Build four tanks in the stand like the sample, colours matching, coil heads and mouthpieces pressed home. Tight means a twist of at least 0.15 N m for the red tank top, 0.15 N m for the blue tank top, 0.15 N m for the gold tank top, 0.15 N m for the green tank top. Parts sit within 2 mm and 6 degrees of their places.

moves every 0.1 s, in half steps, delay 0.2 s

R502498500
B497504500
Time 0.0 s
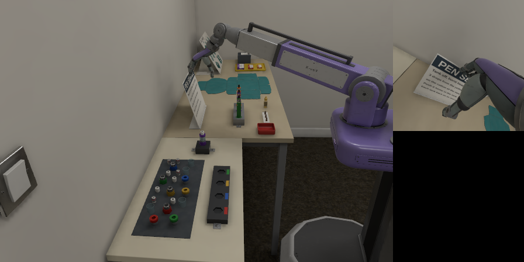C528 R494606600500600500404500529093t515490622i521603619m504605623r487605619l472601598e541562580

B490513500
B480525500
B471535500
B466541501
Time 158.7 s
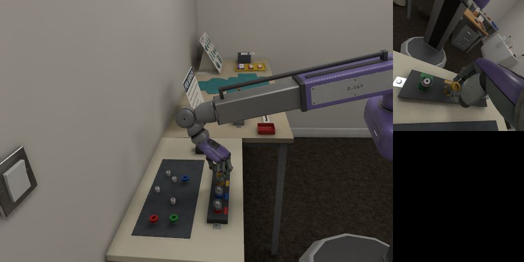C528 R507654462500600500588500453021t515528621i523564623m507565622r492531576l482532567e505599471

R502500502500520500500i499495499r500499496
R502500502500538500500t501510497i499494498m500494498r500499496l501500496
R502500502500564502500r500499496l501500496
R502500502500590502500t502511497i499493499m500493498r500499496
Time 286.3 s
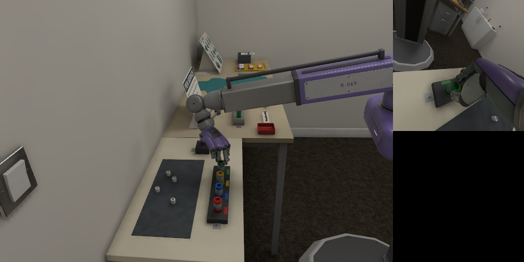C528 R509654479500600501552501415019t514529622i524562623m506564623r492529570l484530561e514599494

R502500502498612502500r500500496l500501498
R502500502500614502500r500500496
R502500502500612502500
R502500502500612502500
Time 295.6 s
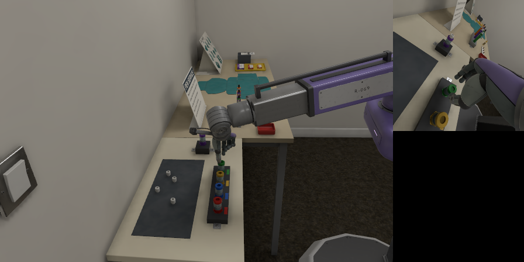C528 R507648479500600500521500598034t515523622i523572623m506572623r492532578l482532570e529593454

R384498509500462500500t500499500m500499500
R372502510500458502500t500501500i500499500m500499500
R368508511500456502500t501508498i500496499m500495499r500499497l501500499
R374522510500458502500t500499500i500501500m501500500r500499500l500500501
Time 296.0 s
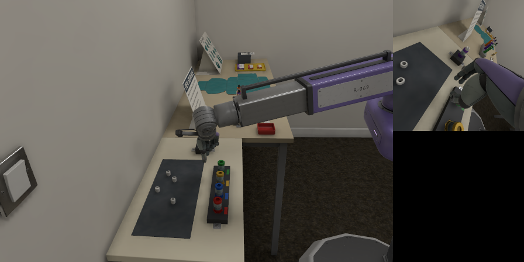C528 R491648481501600500503500600029t515526621i523570623m506569622r492532578l482532570e518594455

R392540508500464502500t500505499i500498500m500498499r500499499l501500500
R417548507500472504500t499496502i500501501m500503501r500500501l500501501
R445540506500482504500l500501501
R472524503500490502500t500497501
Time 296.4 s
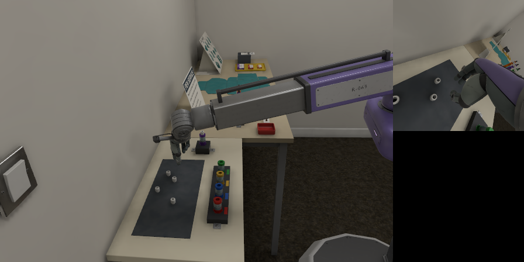C528 R466652482501600500476500597025t515528621i523569623m507567622r492531578l482532570e501598458

R490510501
hold
hold
hold
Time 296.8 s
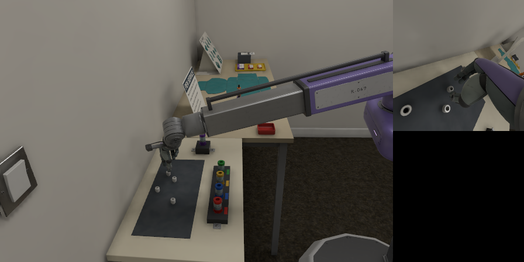C528 R458658483500600500467500595028t515526622i523569623m506569623r492531579l482532570e495603459

hold
R502510500t500504500i500494500m500496500
R502522500t500505500i500492499m500495500
R502528502t500505500i500492499m500494500
R502522502t500504500i500494499m500494500
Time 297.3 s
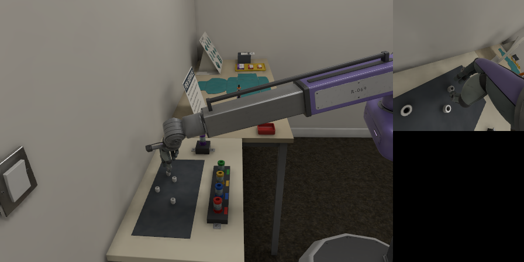C528 R458661483500600500467500595022t515529622i524565623m506566623r492531579l482532570e495605459

R502516502t500504500i500497500m500494500
R502510502t500504500i500498500m500494500
R502504502t500504500i500497500m500494500
Rt500499500i500496499m500499500
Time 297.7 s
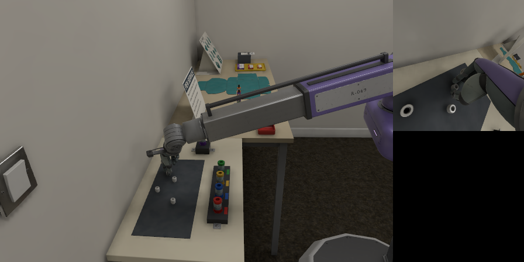C528 R458665483500600500467500595011t515533622i524559622m506559623r492531579l482533570e495609460

Ri500496499
Rt500508498i499498500m500495498r500500498
Rt501516495i499497499m499492497r500499496l501499497
Ri499496499l502499496
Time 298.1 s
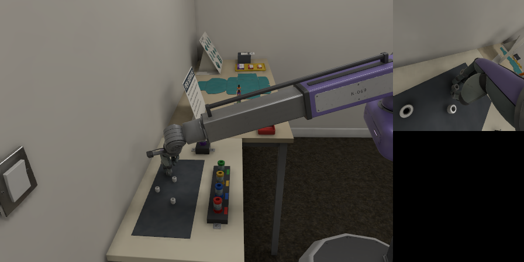C528 R458665483500600500467500595010t515532622i524557622m506558623r492531578l482532570e495609460

Ri499494498r500499496
Rm500492496r500499496l502499496
Rr500499496l501499496
R504494500500498500500r500499496l501499496
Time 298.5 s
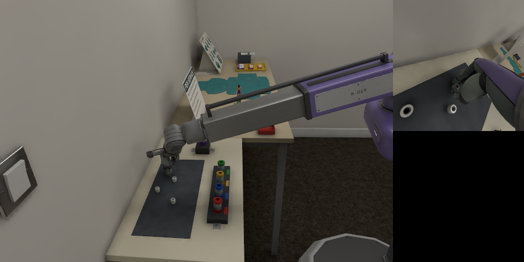C528 R458665483500600500467500595007t515535622i524557622m506557623r492530574l483531566e495609460

R506484501r500499496l501499496
R518466500500496502500r500499496l501500497
R536444500500494502500r500499496l500500497
R563430497500488500500r500499496
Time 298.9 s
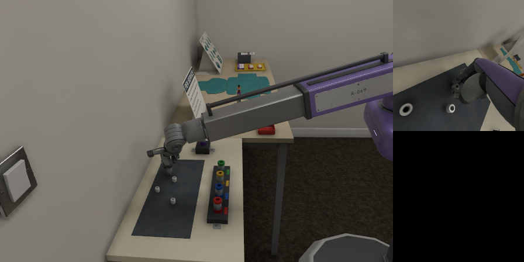C528 R459662483500600500466500594007t516535622i524557622m506557623r492529570l484530560e497607460

R587428496500484500500
R605442496500480500500t501514495r500500497l500501499
R615460495500478500500t501516494i499493498m499491496r500500497l500501499
R619478493500476500500t501517493m499490495
